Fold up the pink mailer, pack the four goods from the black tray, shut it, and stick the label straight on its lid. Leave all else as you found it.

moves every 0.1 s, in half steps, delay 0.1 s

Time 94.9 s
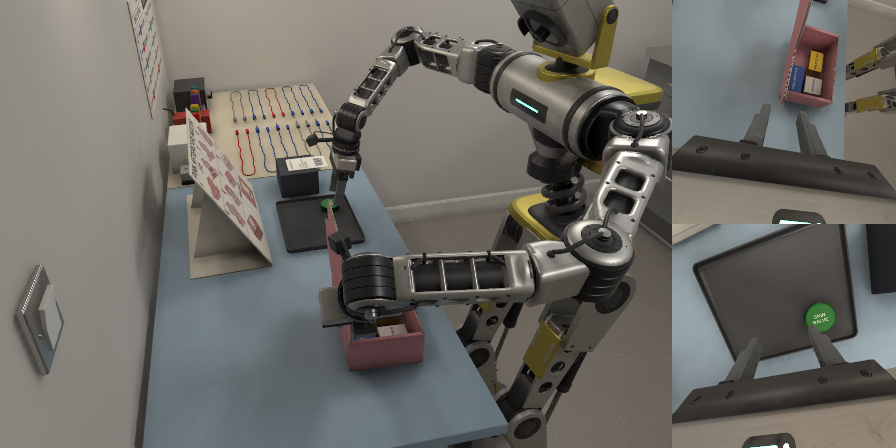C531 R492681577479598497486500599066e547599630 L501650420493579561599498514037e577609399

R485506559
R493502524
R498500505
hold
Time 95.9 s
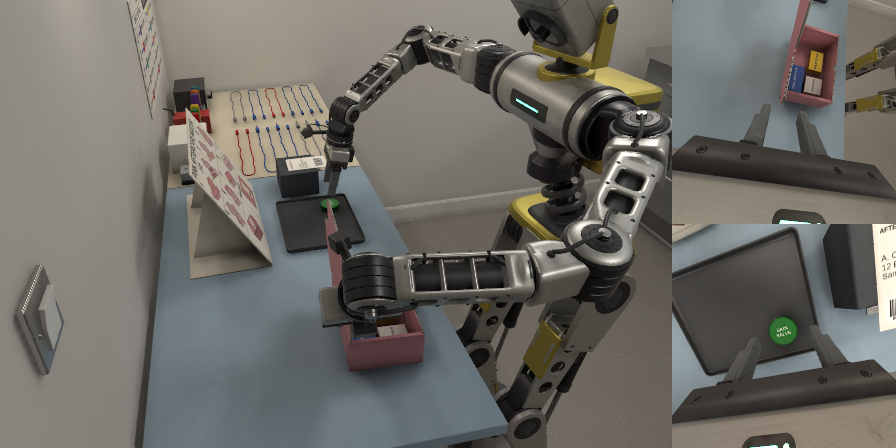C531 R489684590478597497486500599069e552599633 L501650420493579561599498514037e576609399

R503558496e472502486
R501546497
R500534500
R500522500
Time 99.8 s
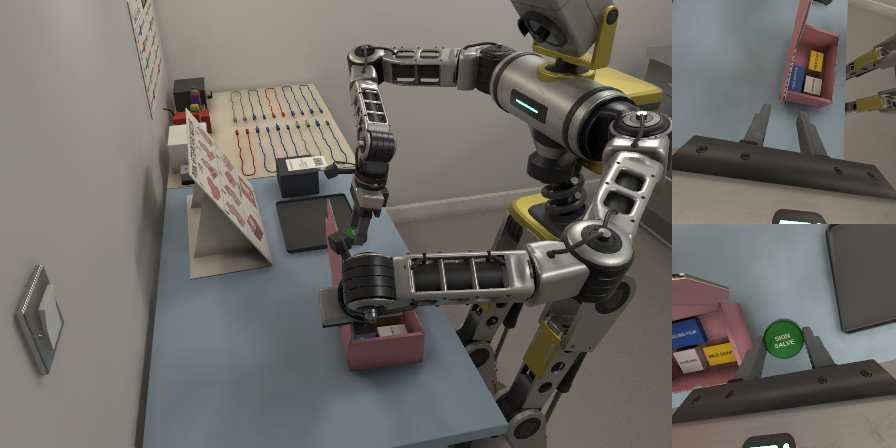C531 R505673511478598497486499599051e512600579 L501650420493579561599498514037e577609399

R489500394e491508397
R488502397e498508402
R489510406e505512410
R489522422e509518426
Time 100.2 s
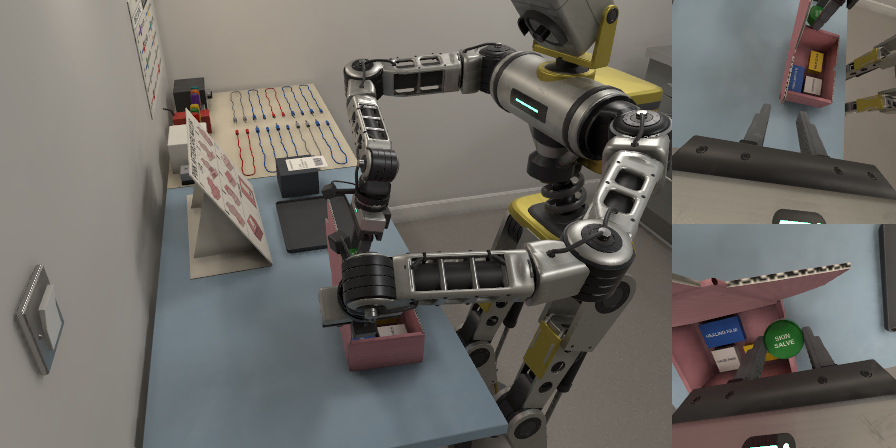C531 R504673491478598498486499599051e512601562 L501650420493579561599498514037e576609399

R493548454e510530449
R496570484e509540479
R497576499e509542491
R499568503e508538493
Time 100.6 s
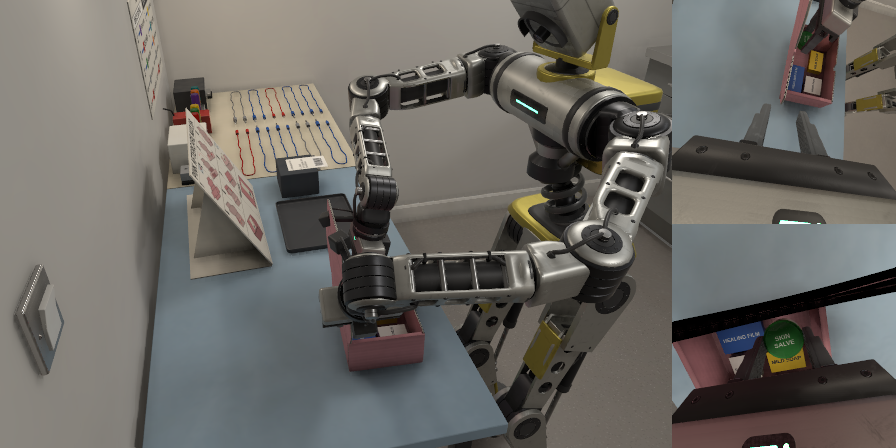C531 R503683480478598497486499599051e514607550 L501649420493579561599498514037e577609399

R501552502e507528496
R498536501e505518497
R498522501
R500512500
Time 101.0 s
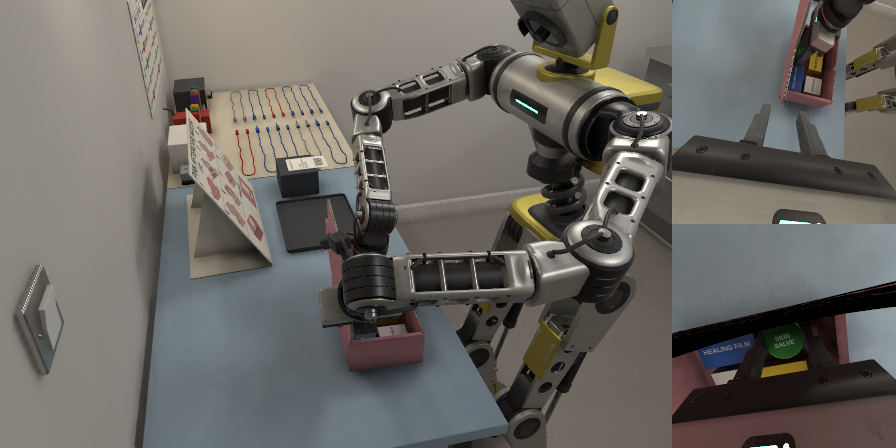C531 R502695480478598497486500599051e516614549 L501649420493579561599498514037e577609399

hold
R500502500500500500510
R500500500500500500505
hold
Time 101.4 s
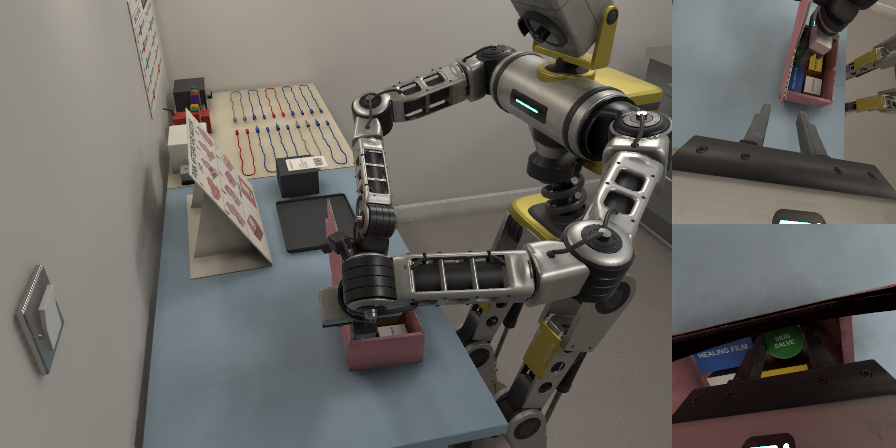C531 R502696480478597497486500599061e516615548 L501650420493579561599498514037e577609399

R500500500
hold
hold
R500470500
R500436500
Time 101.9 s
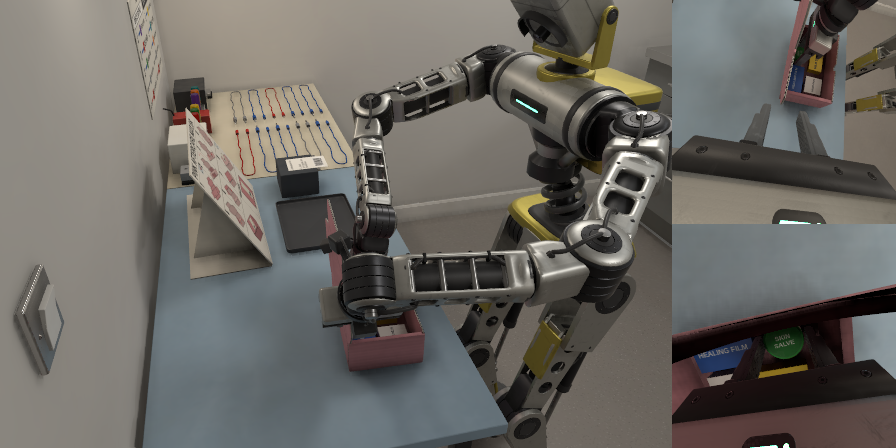C531 R502694480478598497486500599056e515614549 L501650420493579561599498514037e577609399

R499408503
R502402508500496500497e487442526
R502416520497476502500e487446546
R503438535492452507497e488456573
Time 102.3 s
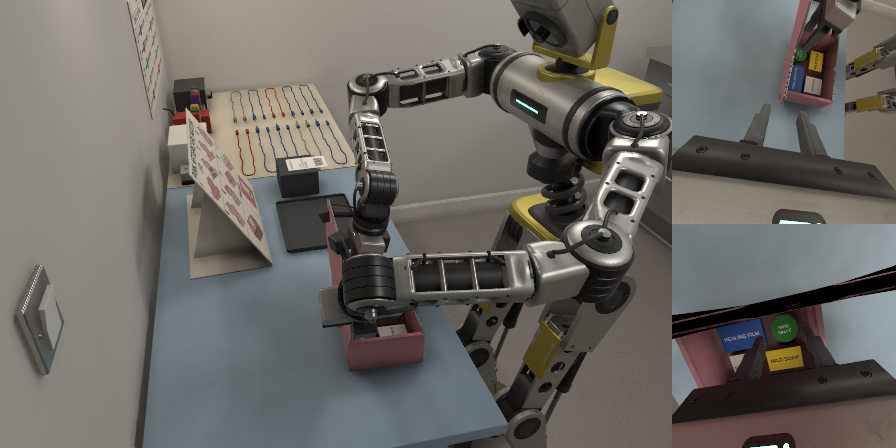C531 R503677481477597495482501598053e513605552 L501650420493579561599498514037e577609399

R503458551489434509500
R506468561487422510496
R505472563487418510500
R508474564487418510496e522486618
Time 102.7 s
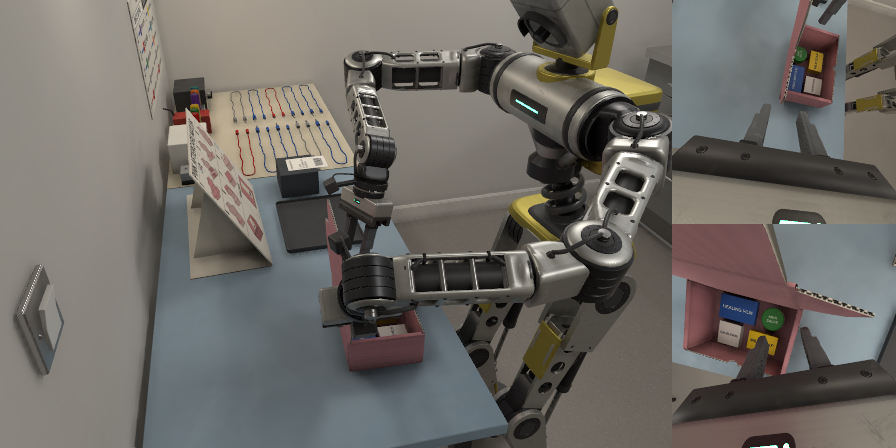C531 R503667493479594475436506577046e512598573 L501650420493579561599498514037e576609399

R507476562487418510500e532486611 Le502496499
R506476561487420510496
R503476555487422510500
R500474550488424511500
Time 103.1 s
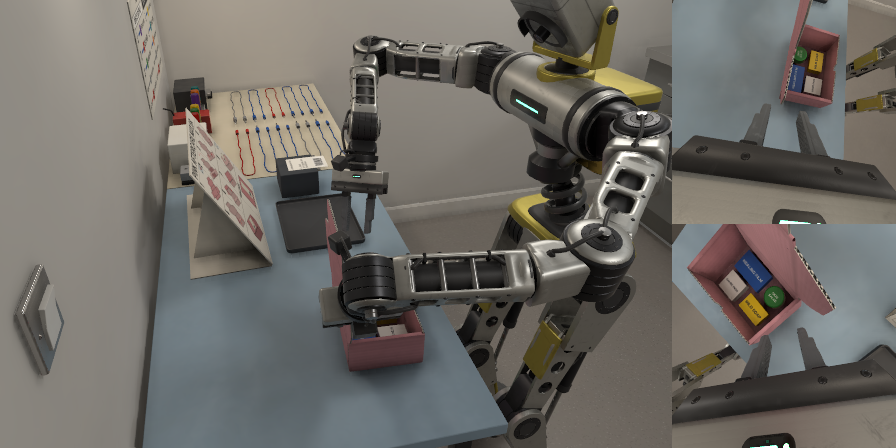C531 R505661507495589455402505520038e520596601 L501650420493579561599498514037e577608399

R484472541486438508500
R460466527484458504500
R437460510482476501500
R421458494480490497500
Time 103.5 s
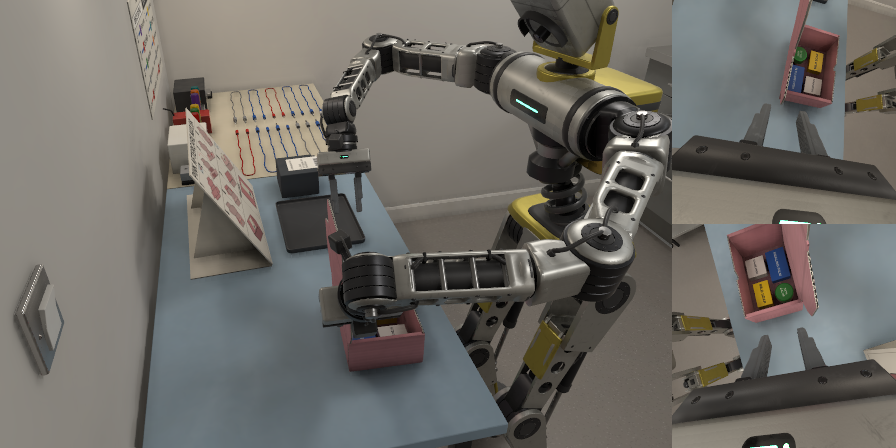C531 R499655513507584447401501488038e524598608 L501649421493579561599498514037e577608399

R434468489485498497500
R467484493492500498500e490496487
R489494497e496492493
Re499498498
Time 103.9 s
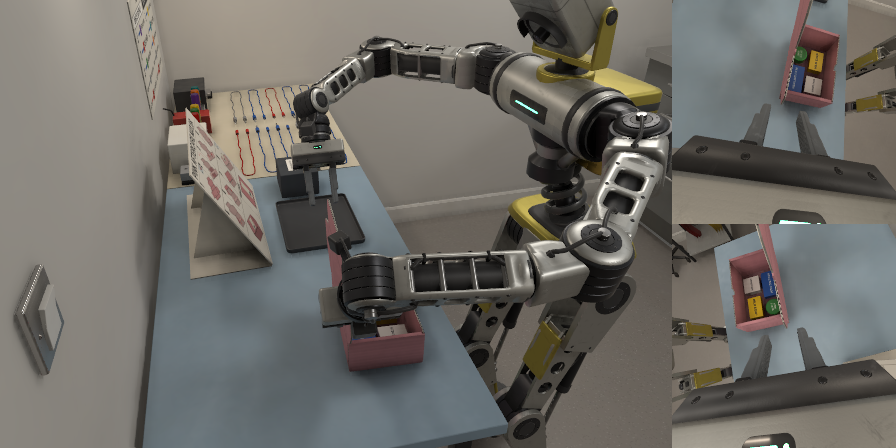C531 R488649512511579439401502485038e522598605 L501650420493579561599498514037e577609398

hold
hold
R501504497500500500496 L500504504500500500497
R501526481 L498526522
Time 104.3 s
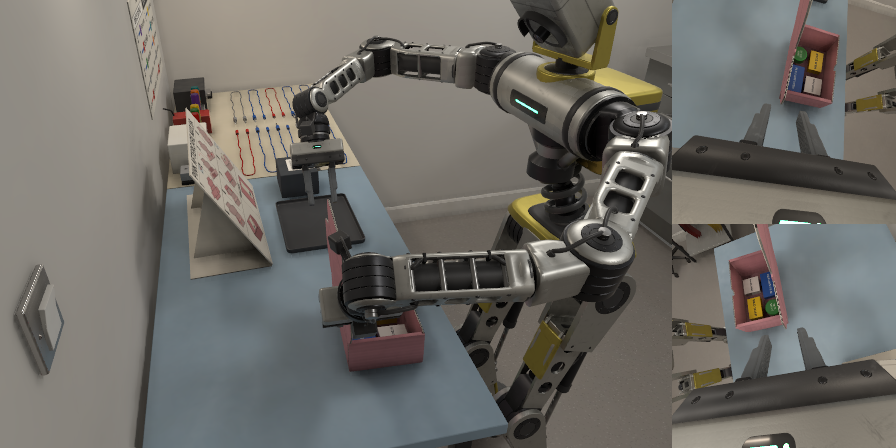C531 R488649512510579439401502486037e522599605 L501650421493579561599498514036e577608399

R502550462500498500492 L494550538502498499492
R504560454 L492558543
R505552460500500500490 L495550540500500500490
R504534475 L497532527
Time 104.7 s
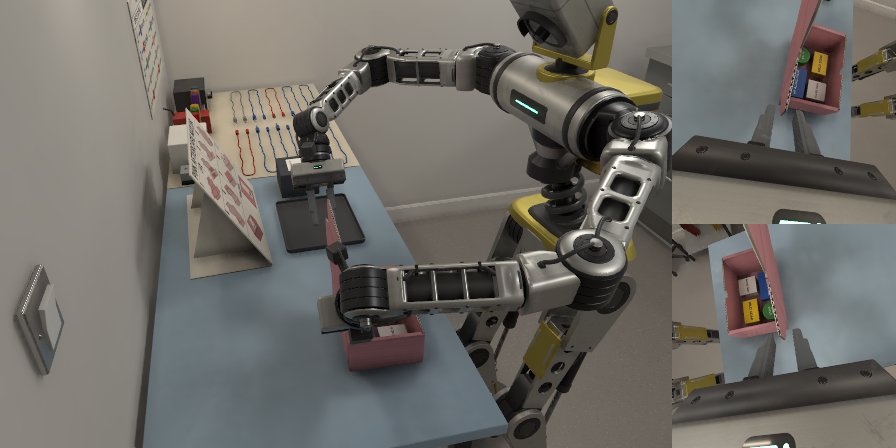C531 R488659504511579439401502484015e519603599 L500660428493579561599497515016e576613400

R502518487500500500484 L499518514500500500484
L500508504
R503504496500504500500 L502506503500496500500
R508506498501524502500e504484511 L509506504499476498500
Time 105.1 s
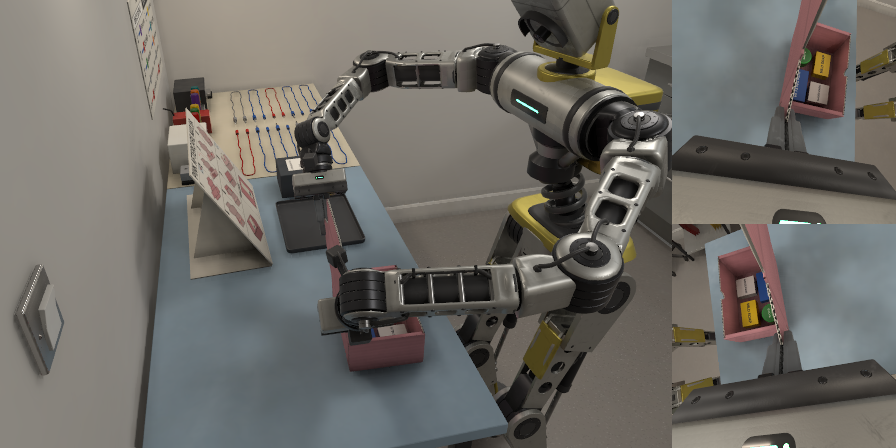C531 R489662502511579439401502485002e518605596 L500662431492579561599498515002e576615401

R517506497503546501500e508466523 L516506507497456499500
R522504495503554501500 L522506511497450499500
R521506493502552499500 L521506513499450498500
R520506491503550498500 L518506513499450498500
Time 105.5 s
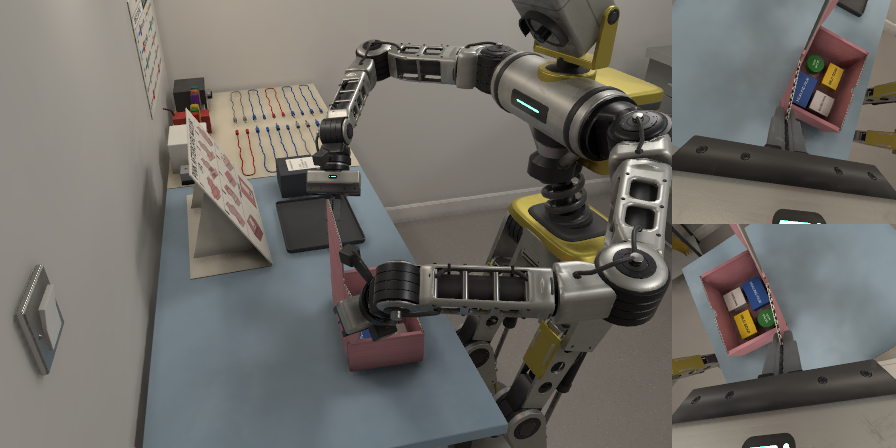C531 R493662502488579440402501521002e520598601 L503662432471579554587499549002e591615393

R522506490503550498500e500530496 L518506515499448498500e547482478
R523508487502554499500e499566489 L519506517499444498500
R523508483503560501500e492576470 L518508520497440499500
R522508481501562502500e486564450 L519508522498440501500
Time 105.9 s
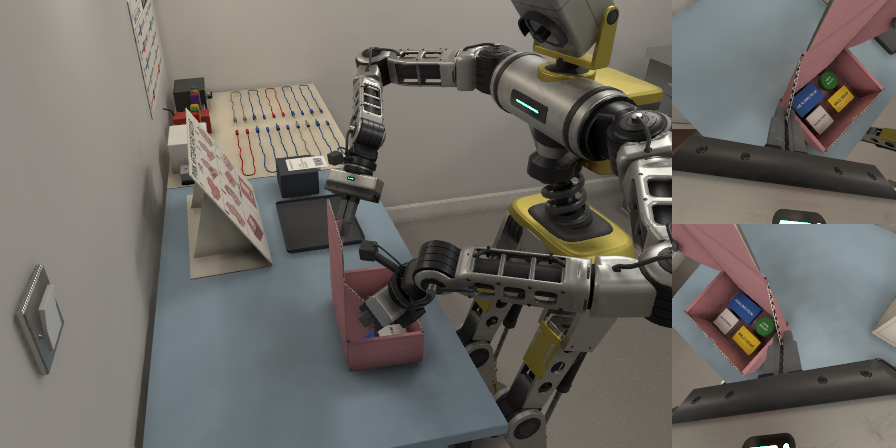C531 R497662500468579448415500553002e520604600 L507662435453579539564500577002e599612389

R518508479500564500500 L516508525500440500500e511524503
R514506476500566500500 L513508527502438499500e494552515
R513508474500566500500 L509508529502436499500e480572525
R513508474497568504500 L508510530502432503500e468582536
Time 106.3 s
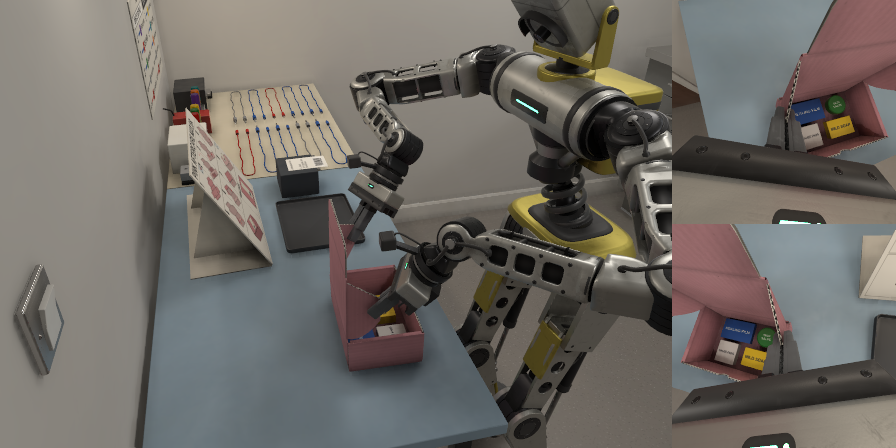C531 R501662496445578469450499587002e516615586 L510662440438578513522501598002e602616389

R513512474495570507500 L508512530502430508500e455582548
R516516480493556516500 L509516525503444517500e471568543
R518520488492534527500 L514522517501466527500e506550527
R521528497494516538500 L518528508498484538500e541540512
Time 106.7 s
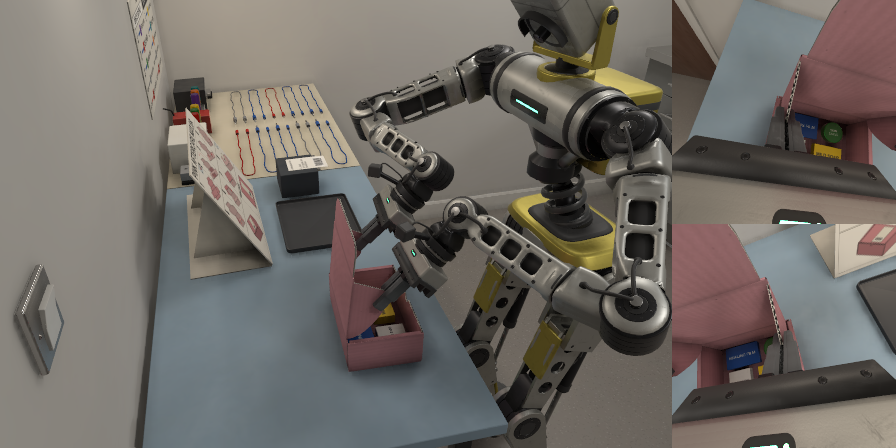C531 R505664491428569494492501600002e516622563 L512664445430569484477499597002e595632398

R524532503493506545500 L523534504496494546500e560536505
R523536504493502550500e529554475 L523538504493498550500e564536508
R520538503493500550500e552590494 L522538502493500550500e559536515
R516534505493500545500e559596508 L517536502493500545500e545532519
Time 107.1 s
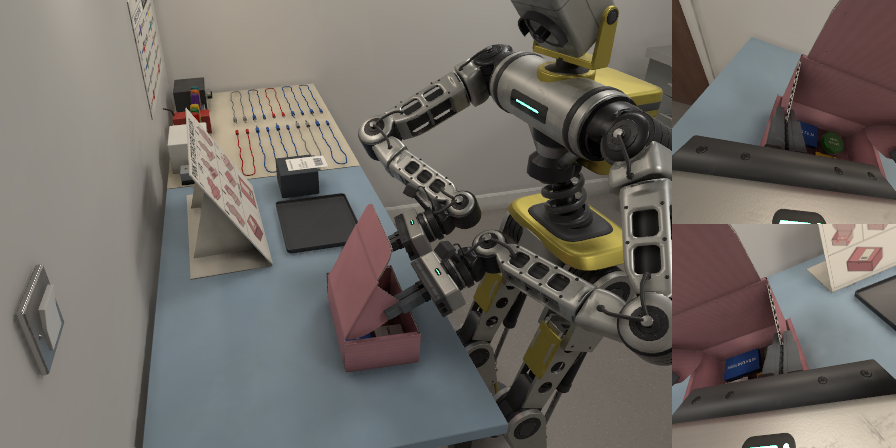C531 R510671491407535493495507600002e524637555 L517671446409534478474494596002e610642401

R514530504495502540500e551572506 L514532504494500538500
R508520502496502525500e535544501 L508522502497500524500
R504510500500500512500e521524504 L505512502500500512500
Re510510506 L503506501
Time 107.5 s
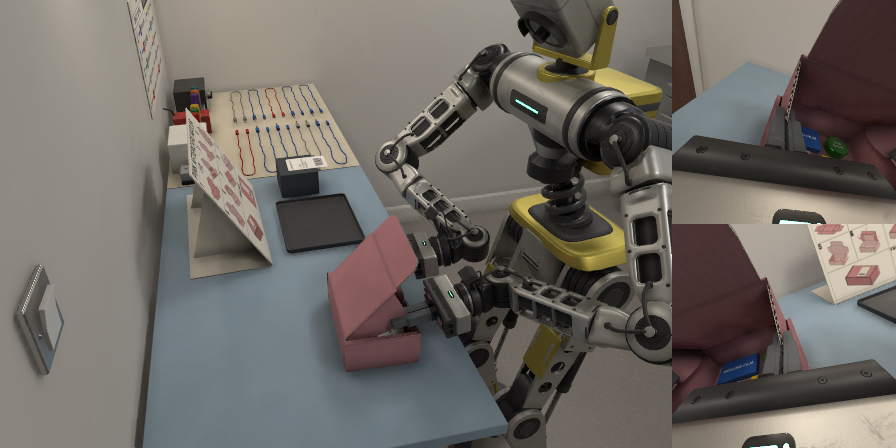C531 R512676492401514492494509599002e532647556 L518675447404514477476492597002e614647404

R500502500500500500500
hold
hold
L503504501499502498514
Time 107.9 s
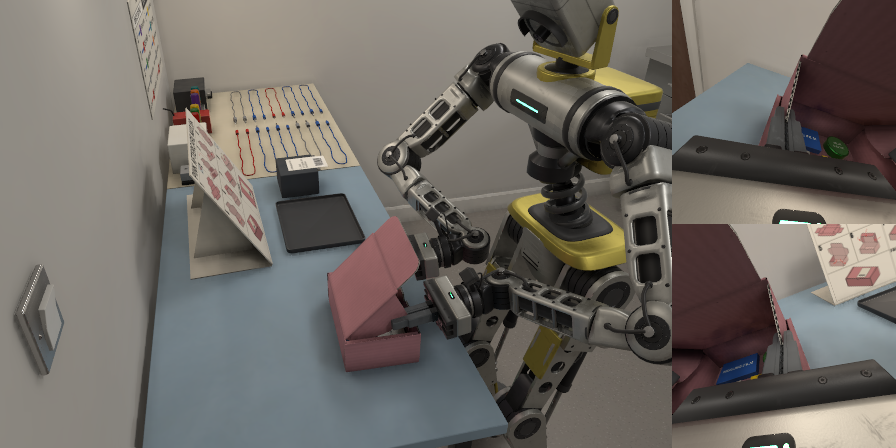C531 R512676492401514492493509599002e532648557 L518675447404514477476491597002e614647404

L502504499
L508502498501500497516
L534494504
L560486505498504497509
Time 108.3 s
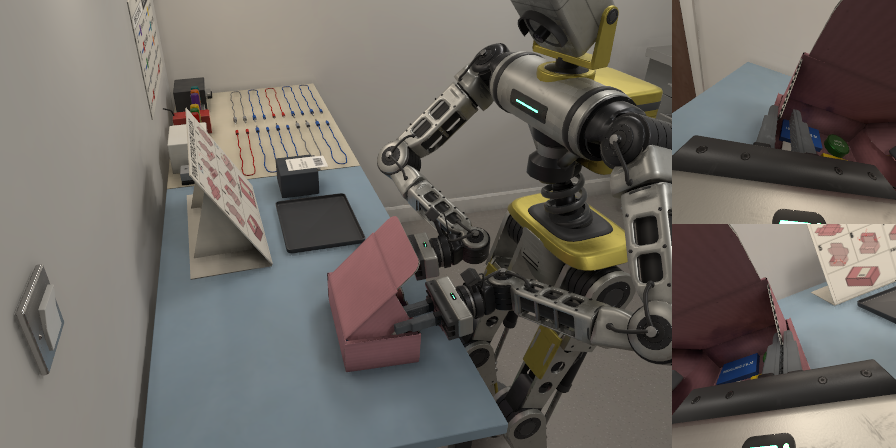C531 R512676492401514492493509599002e532648557 L520676447404515478476492597018e614646404

L555470476483520482500
L533456445467538466509
L513452449463544461500
L504452470466540464500
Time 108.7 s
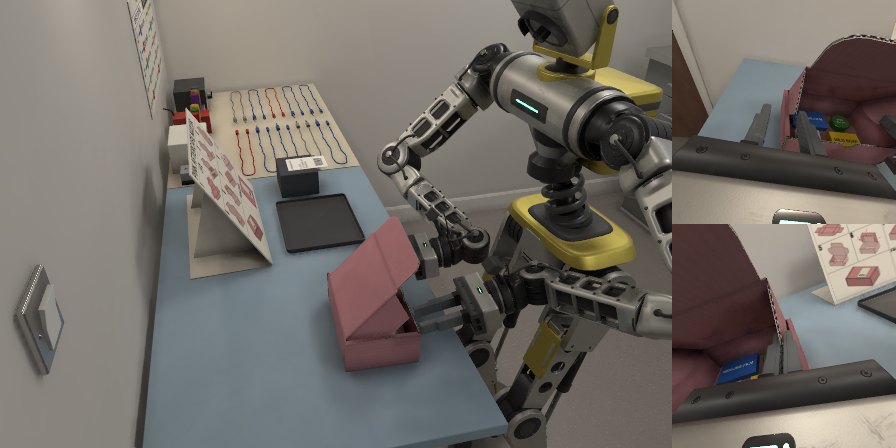C531 R512676492401514492493509599002e532648557 L530668439405532495499513599036e625623390

L497454483469538465509
L494458490472534470500
L492462498474530473500
L489466501476530472500
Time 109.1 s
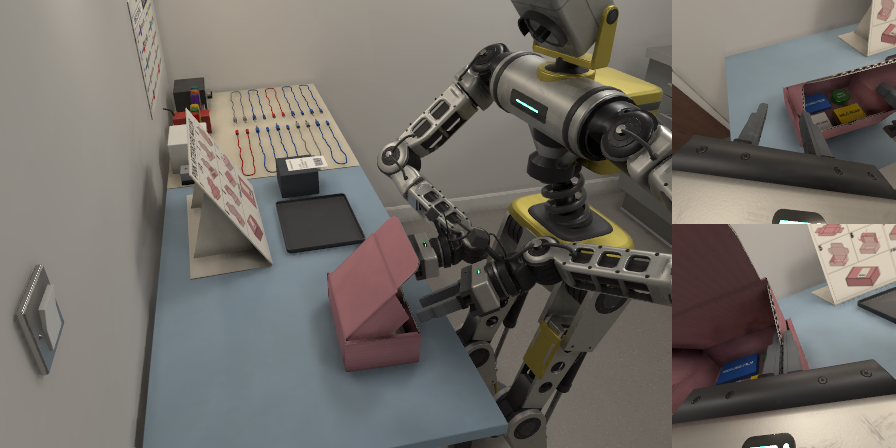C531 R512676492401514492493509599002e532648557 L529658437416553508528530591045e627608387

L489466501476530472510
L488464502475530471500
L488462507471534468500
L488462511471536468506
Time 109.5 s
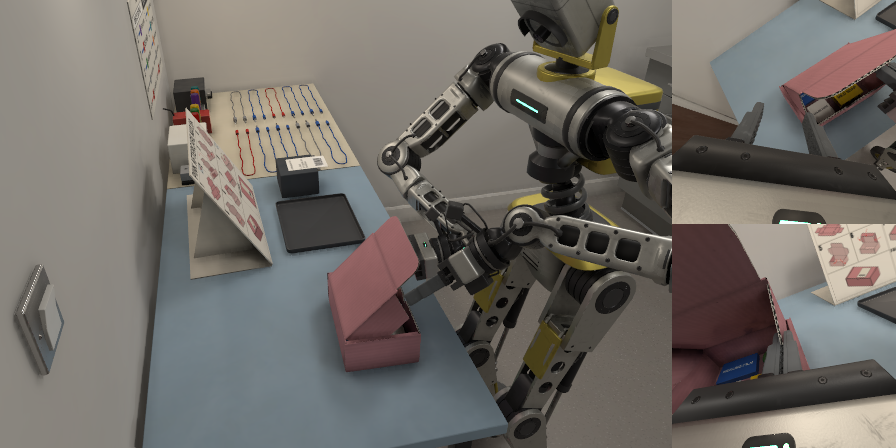C531 R512676492401514492493509599002e532648557 L526650438432572514555538574055e621606386

L486462519469540465500
L478462535463544459500
L476470559463544459500e343490535
L474484581466540464505e340480554
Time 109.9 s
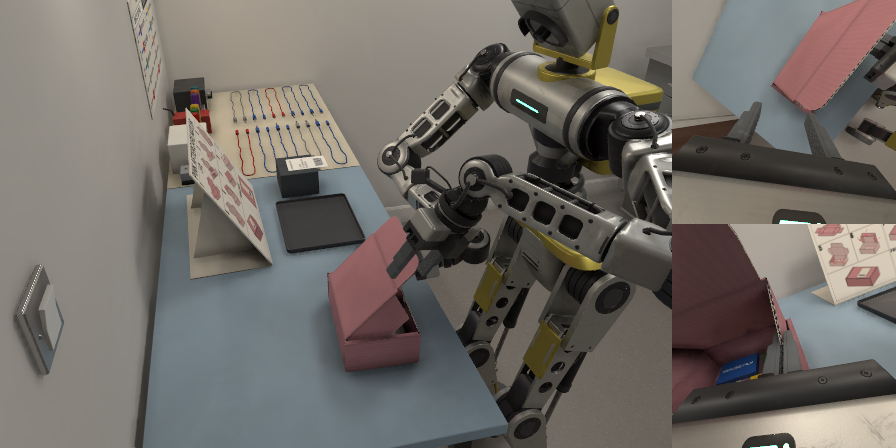C531 R512676492401514492493509599002e532648557 L523643443456589512581534548061e603606387

L474496592468536467500
L472502598471534468500
L482518574477524476500
L497540536490512490500
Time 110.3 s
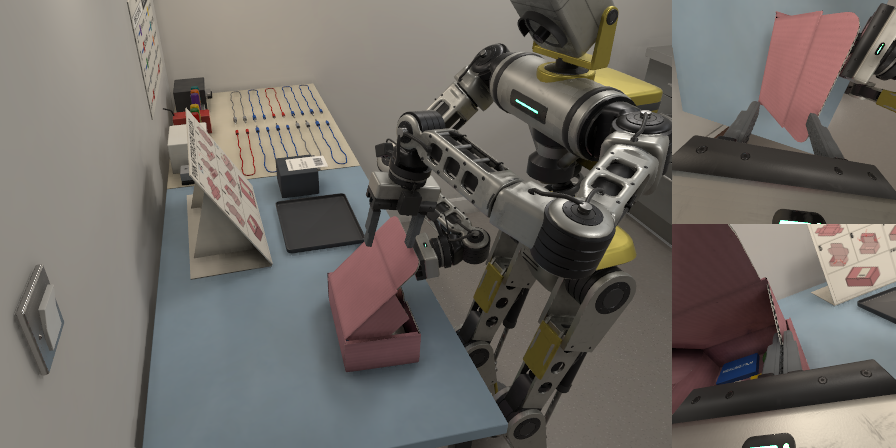C531 R512676492401514492493509599002e532648557 L517642463481598499597519518066e571602402

L510554506
L519556501501500502497
L514556501
L502560499501500502495
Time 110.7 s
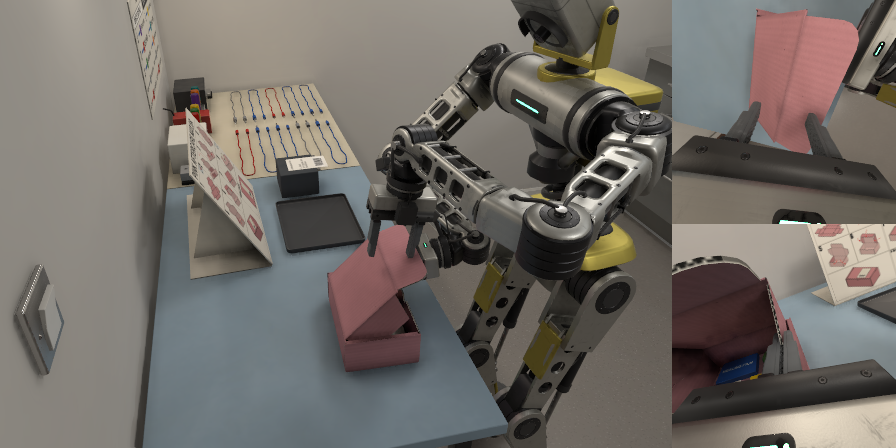C531 R512676492401513492493509599002e532648557 L520653465483599497598517514063e567607406

L490556499
L482550496501498502492
L479538496500498504500
R502500499 L480526497499500507492
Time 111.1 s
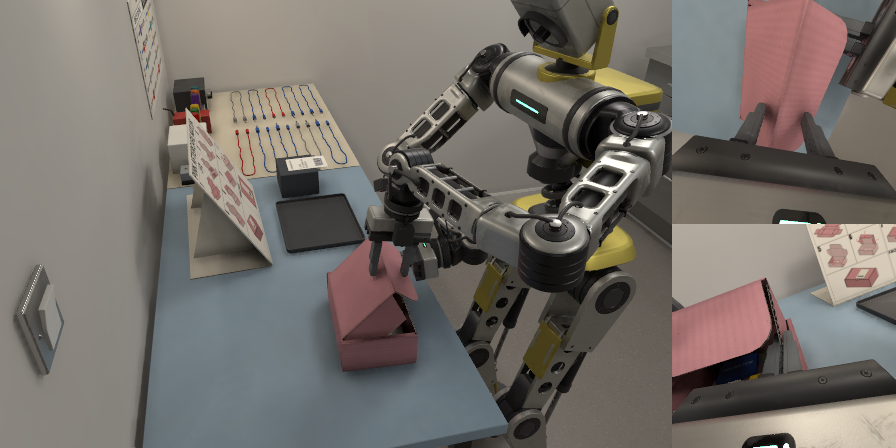C531 R511676492401514493494508600002e532648556 L518662465483599497597517515050e567611406

L486518496498500513500
L492516498498498517500
L495510498499498514500
hold
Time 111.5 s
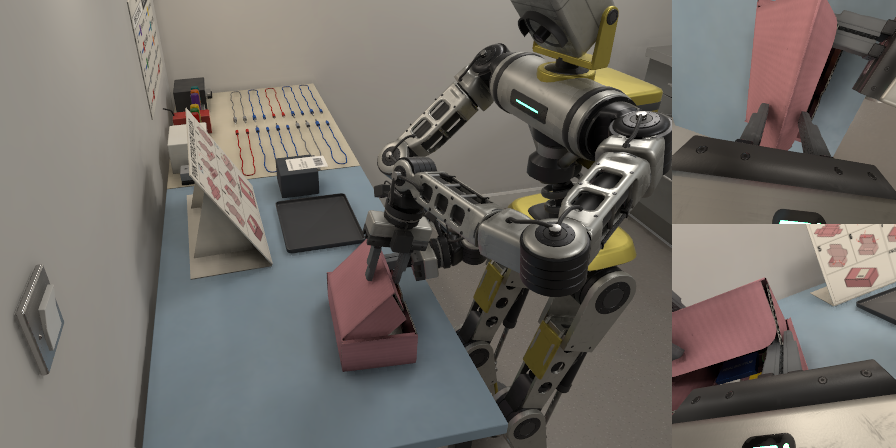C531 R511676492401514493494508600002e532648557 L515664465474596495595527514043e568613406

hold
R503500501499500498514
R508498502499500498516e508510510
R541494504e538538520
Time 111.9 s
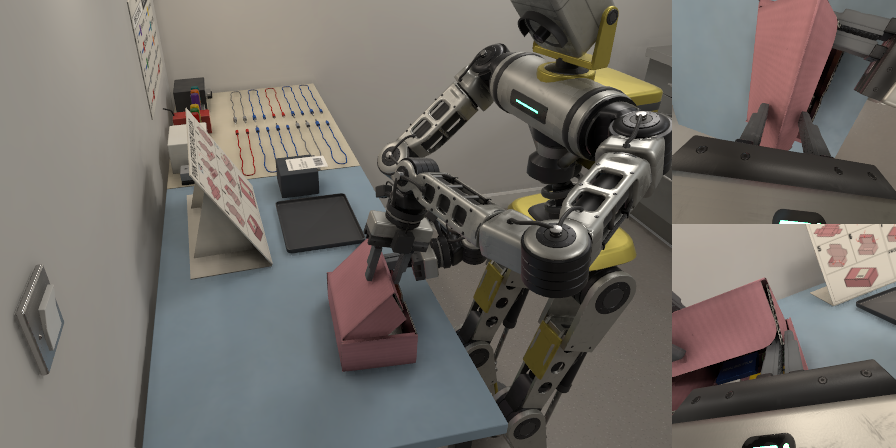C531 R512676492401514493494508600017e532648556 L515664464473596495595527514043e568613406

R568488515e569562533 L500506500
R549488551e562554571 L500508500500500504500
R508488585501500502505e541530607 L500514500499502510500
R487490604e536512626 L503526501497502524500
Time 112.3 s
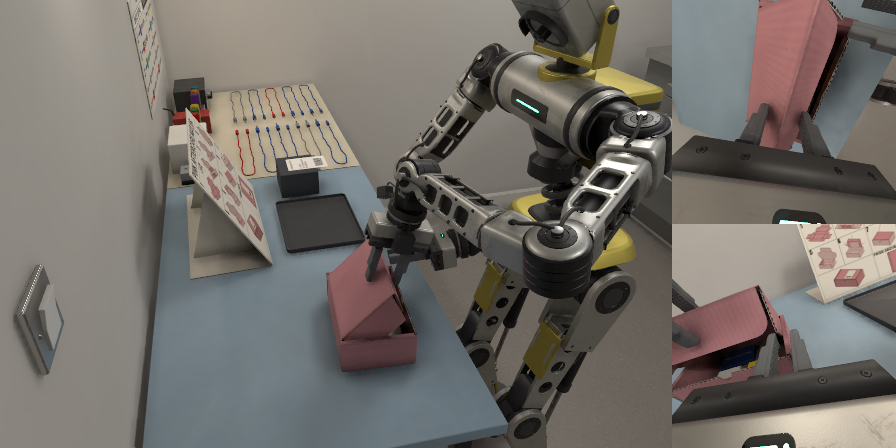C531 R521673499401515493494509599023e543658565 L515665464471596495595530514043e569613406

R486490606503500501500e541498628 L510536501496502539500
R488492605516496505500e543486627 L516544500496502546500
R487496604533494507500e542470621 L519544501497500540517
R485500605546492509500e524452610 L523534504500500504500
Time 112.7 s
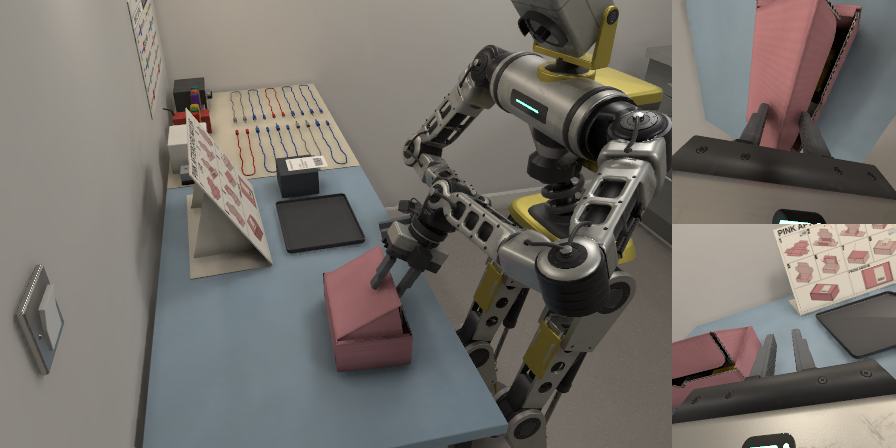C531 R518672522401514492492500600023e551658592 L517672465446584492583555511043e574618403

R485500605554490511500e505434600 L529524502506500465527
R485502605558490509500e499424590 L530522504506500442500
R486502602558490509500e504416582 L527518503508500436503
R487502601553492509500e511414574 L521516504509500442500
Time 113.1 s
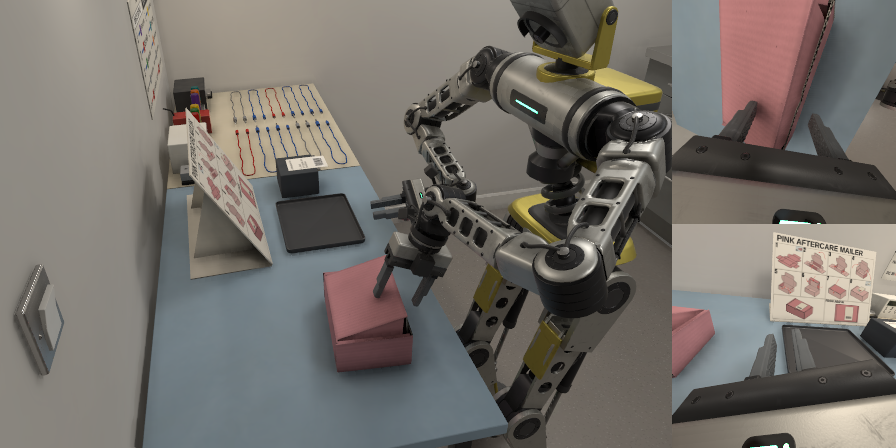C531 R515672544401511489486460591023e553645614 L523677465468595495594532512076e574619403

R488504603548492508500e515414565 L515516503507500455500
R488504603542492506500 L508520502503500473500
R489502604541494507500 L503522501
R491502603541494507500 L502516499
